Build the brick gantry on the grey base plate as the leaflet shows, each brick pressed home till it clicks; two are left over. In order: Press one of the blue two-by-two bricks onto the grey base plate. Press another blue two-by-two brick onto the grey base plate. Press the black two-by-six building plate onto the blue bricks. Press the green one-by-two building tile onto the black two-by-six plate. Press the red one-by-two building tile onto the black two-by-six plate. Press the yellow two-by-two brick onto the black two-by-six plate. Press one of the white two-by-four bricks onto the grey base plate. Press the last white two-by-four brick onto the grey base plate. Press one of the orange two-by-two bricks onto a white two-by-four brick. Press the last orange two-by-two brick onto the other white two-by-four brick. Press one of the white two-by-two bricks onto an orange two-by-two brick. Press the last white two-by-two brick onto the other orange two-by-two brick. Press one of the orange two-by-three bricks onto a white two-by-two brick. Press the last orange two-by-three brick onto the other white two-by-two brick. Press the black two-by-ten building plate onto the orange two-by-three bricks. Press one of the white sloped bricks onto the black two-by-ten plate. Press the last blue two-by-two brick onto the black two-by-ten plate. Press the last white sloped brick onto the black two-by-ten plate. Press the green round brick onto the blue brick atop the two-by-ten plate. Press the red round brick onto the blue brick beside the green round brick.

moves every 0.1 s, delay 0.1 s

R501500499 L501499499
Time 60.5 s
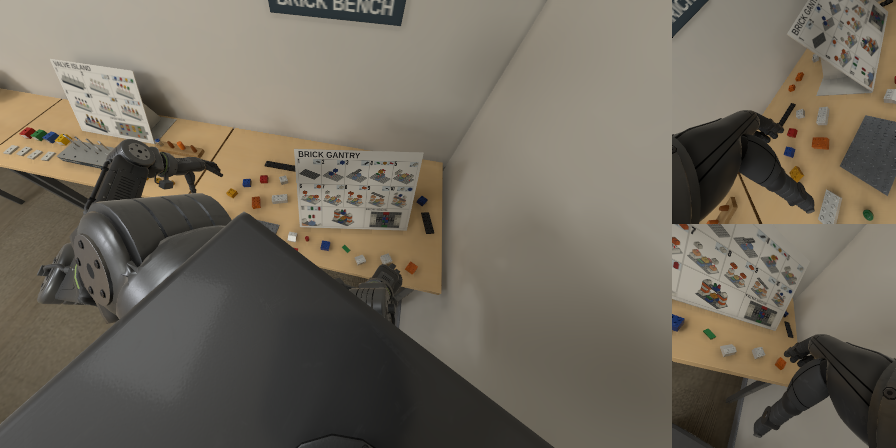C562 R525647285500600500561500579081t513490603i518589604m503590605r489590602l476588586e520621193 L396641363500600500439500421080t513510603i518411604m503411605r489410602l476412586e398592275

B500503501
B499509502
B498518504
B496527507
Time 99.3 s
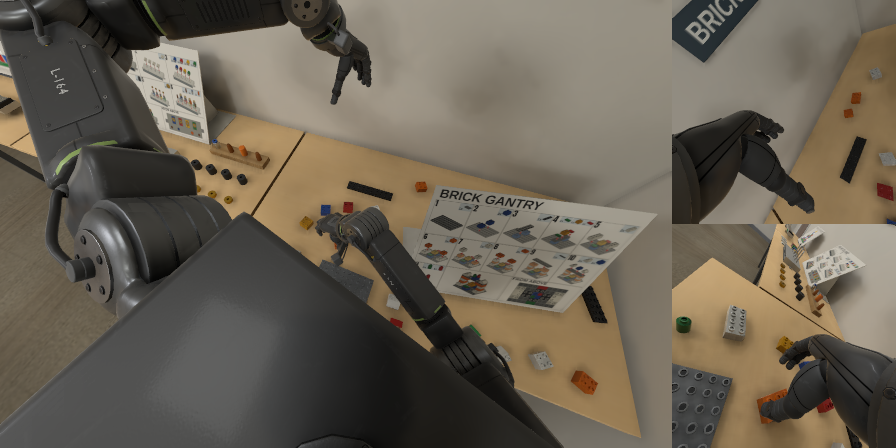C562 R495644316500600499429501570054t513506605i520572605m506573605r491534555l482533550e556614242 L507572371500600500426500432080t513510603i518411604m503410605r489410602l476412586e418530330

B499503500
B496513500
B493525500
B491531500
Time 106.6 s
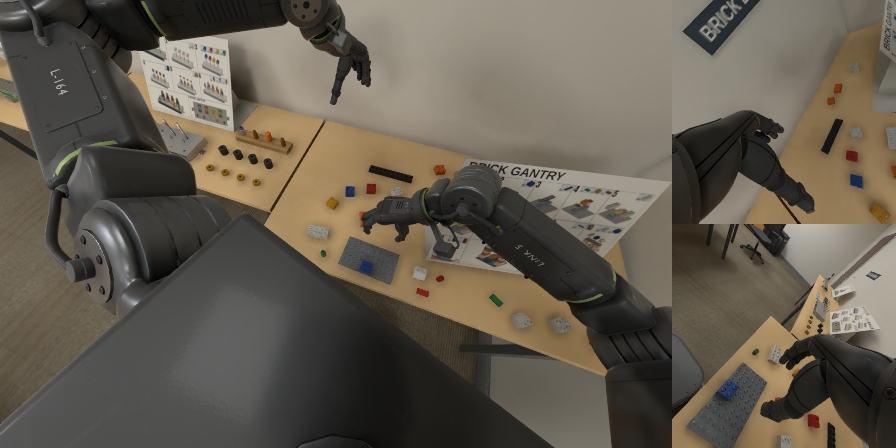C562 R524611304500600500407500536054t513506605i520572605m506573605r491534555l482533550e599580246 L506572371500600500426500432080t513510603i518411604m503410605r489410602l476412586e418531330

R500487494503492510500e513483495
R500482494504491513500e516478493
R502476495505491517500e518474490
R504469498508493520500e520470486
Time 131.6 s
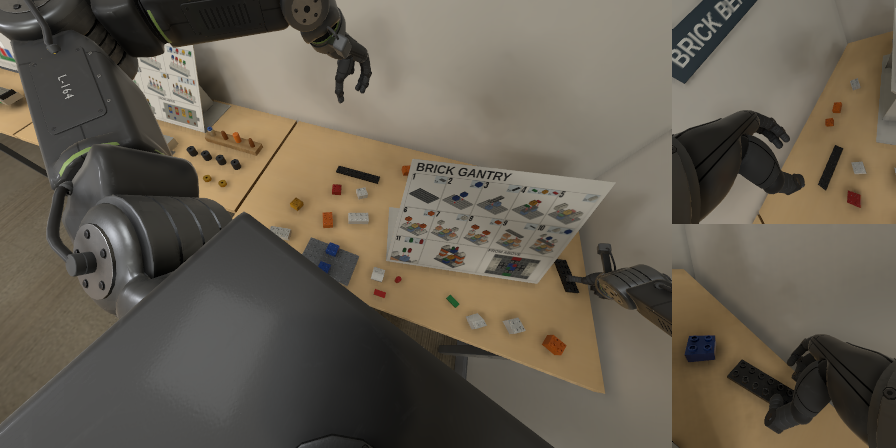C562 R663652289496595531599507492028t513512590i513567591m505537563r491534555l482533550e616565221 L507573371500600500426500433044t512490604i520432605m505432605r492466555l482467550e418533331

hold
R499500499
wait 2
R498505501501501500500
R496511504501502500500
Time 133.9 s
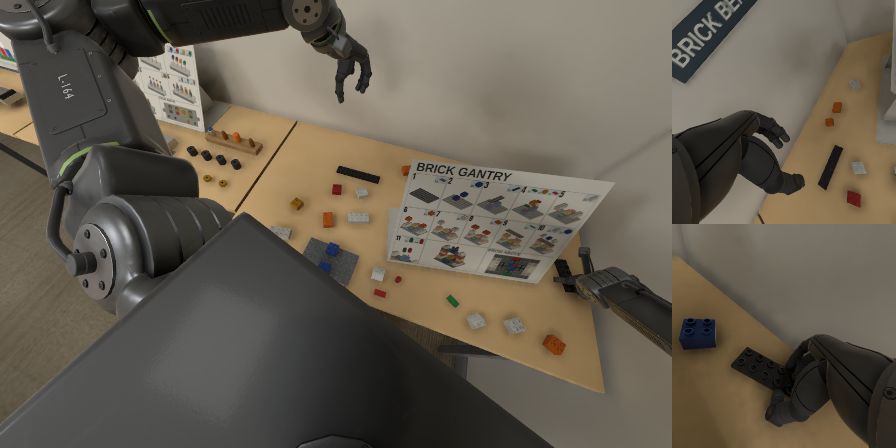C562 R662660291497595532599506490018t514517590i514559591m505537562r491534555l482533550e614571225 L507573371500600500426500433044t512490604i520432605m505432605r492466555l482467550e418533331

Rt500499500i500501501
Rt500503499i500499500m500500499
Rt500507499i500497499m500500497r500500498l500500498
Rt501508499i501495499
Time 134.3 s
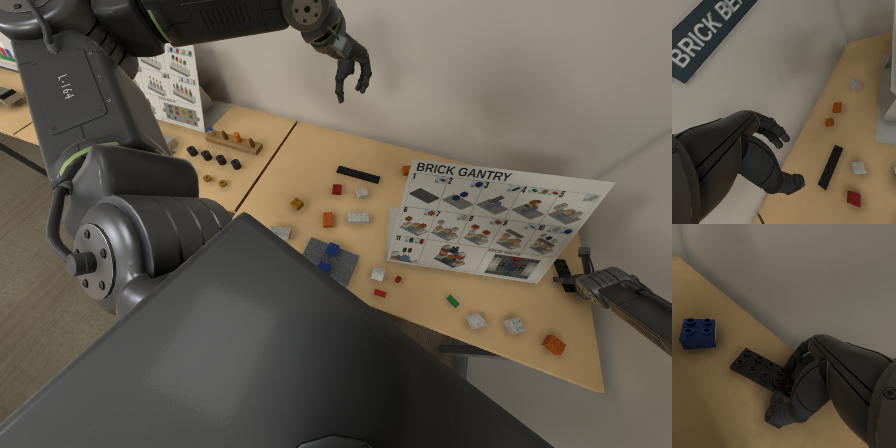C562 R662660291497595532599506490018t514517590i514558590m505537562r491534555l482533550e614571225 L507573371500600500426500433044t512490604i520432605m505432605r492466555l482467550e418533331

Rt501505499m500500497r500500498
Rt501506499i501493499m500500497r500500498l501500498
R499500499r500500498
R499498499m500500497r500500498l501500498
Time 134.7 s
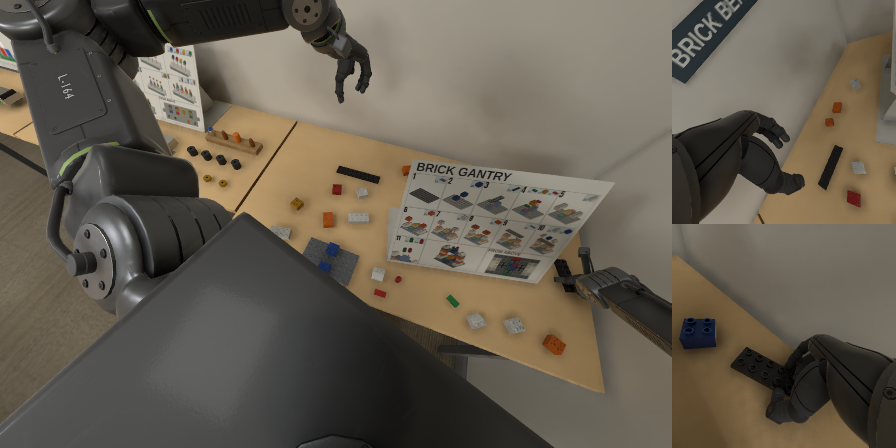C562 R662660291497595532599506490016t514519591i514558591m505537557r491534552l483533547e614571225 L507573371500600500426500433044t512490604i520432605m505432605r492466555l482467550e418533331

R499495500t500506498r500500498l500500498
R499492500
R499489499t500504498i501495498m500500498r500500498l500500498
R499487498t500502499i501497499r500501498l500501499
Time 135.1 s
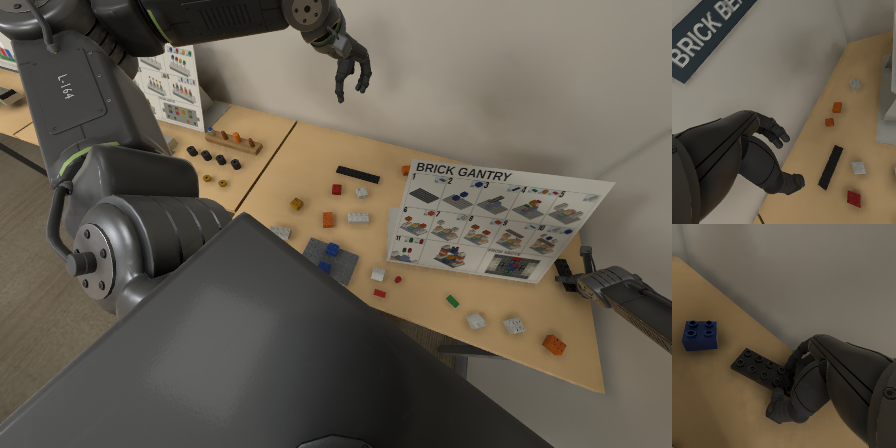C562 R662657291497595532599507490016t514519591i514558592m505537555r492534550l482533545e614570224 L507573371500600500426500433044t512490604i520432605m505432605r492466555l482467550e418533331

R499487498
R500487499m500500501
R499490499r500501500l500500501
R500493499
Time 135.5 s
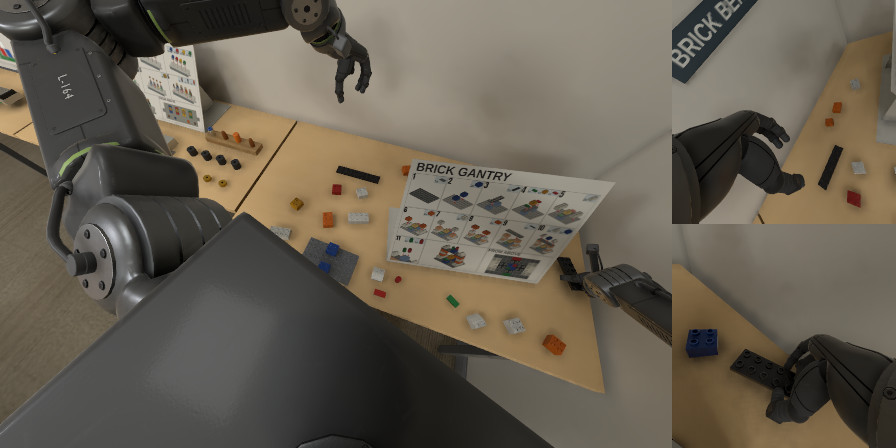C562 R662654290497595532599507490016t514519591i515558592m505537555r492535549l482534544e615567222 L507573371500600500426500433044t512490604i520432605m505432605r492466555l482467550e418533331

hold
hold
hold
R499490496
R498481491e506486489
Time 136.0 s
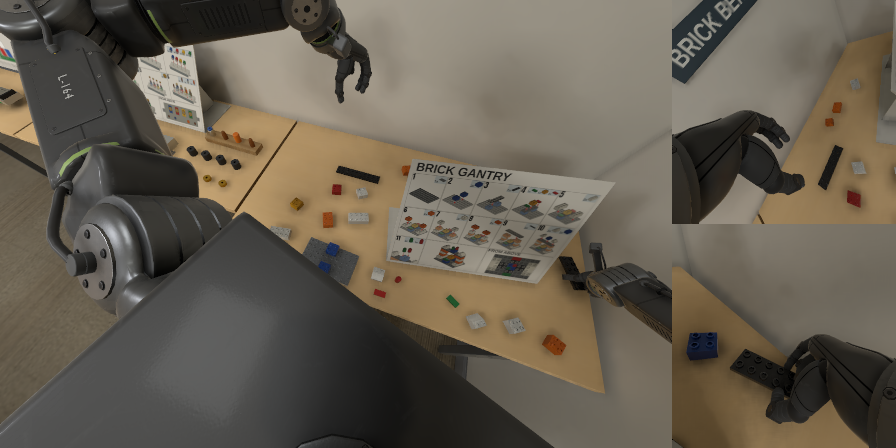C562 R662653290497595532599507490016t514519591i515558592m505537556r492535549l482534545e616566221 L507573371500600500426500433044t512490604i520432605m505432605r492466555l482467550e418533331

R494473477e510478472
R489472463i500496498r500500501e510475456
R481475452t500503499i500495498e508478445
R473480449m500500499r500500499l500500499e504482443
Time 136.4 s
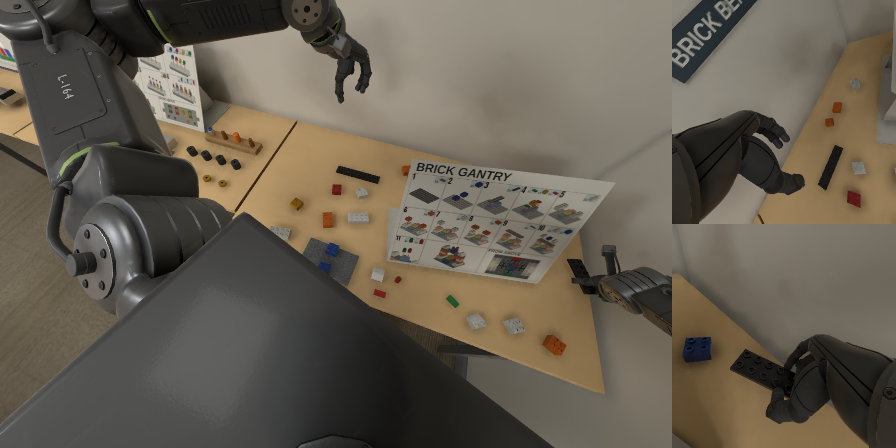C562 R659644281497595532599506490016t514519591i514558591m505537556r492535550l482534545e619559209 L507573371500600500426500433044t512490604i520432605m505432605r492466555l482467550e418533331

R461487454t500504498i501494498m500501498l500501499e500488448
R451492464t500505498r500501498l500501498e498492459
R443498478t500506497i501493497r500501498
R441502491t500506498m500500499
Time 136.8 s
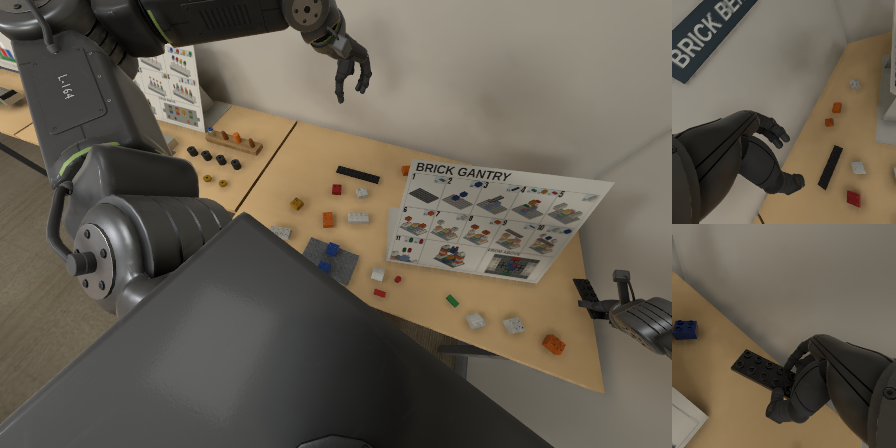C562 R645641269497595532599506490017t514519591i515558591m505538554r492536548l481535543e619556194 L507573371500600500426500433044t512490604i520432605m505432605r492466555l482467550e418533331

R445507501
R453510506
R467512506
R480511504t499504498i501495498
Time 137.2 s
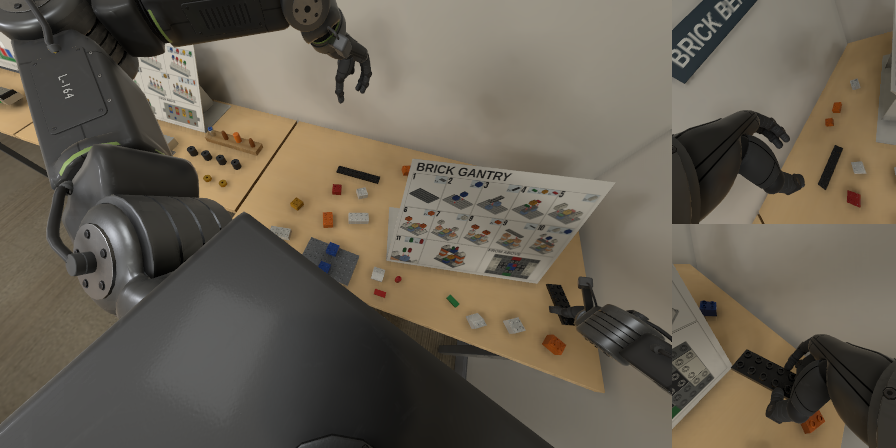C562 R631643269497595532599506490017t514519591i514558591m505538553r492536547l481535543e619559196 L507573371500600500426500433044t512490604i520432605m505432605r492466555l482467550e418533331

R490507502t499502499i500497499m500500501r500500501
R495503500500500501500m500500502r500499501l501499501
Rr500499502l501499502
hold
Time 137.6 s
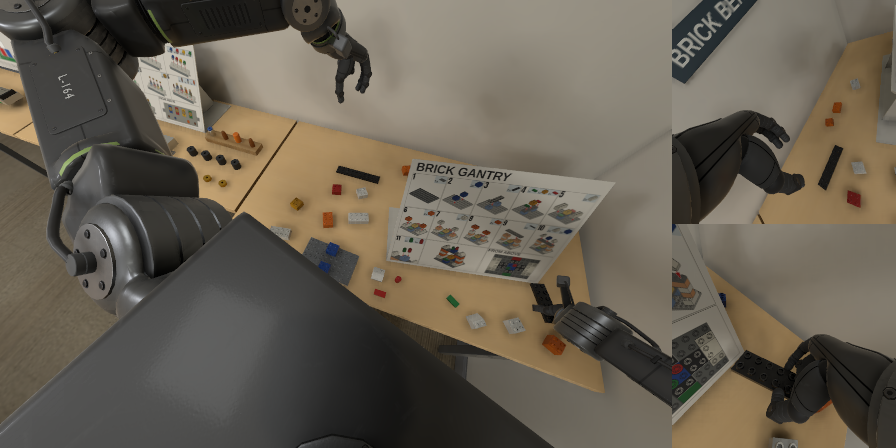C562 R627646270497595532599507490017t513519591i514558591m505538554r492536548l482534543e619560198 L507573371500600500426500433044t512490604i520432605m505432605r492466555l482467550e418533331

hold
hold
B499502500
R500500499m500499501 B495508500
B489517500
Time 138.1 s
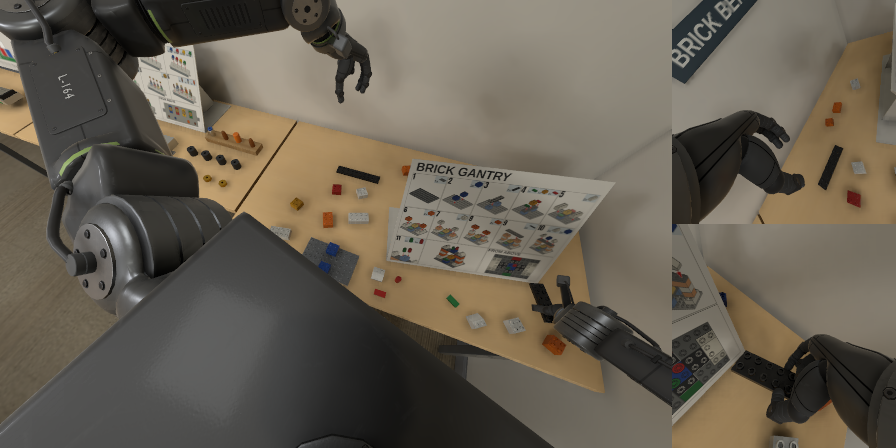C562 R627646270496595532599507490017t513519591i514558591m505538555r492535549l482534545e617560198 L507573371500600500426500433044t512490604i520432605m505432605r492466555l482467550e416533331

B483526500
B478534500
B473542500
B470548500
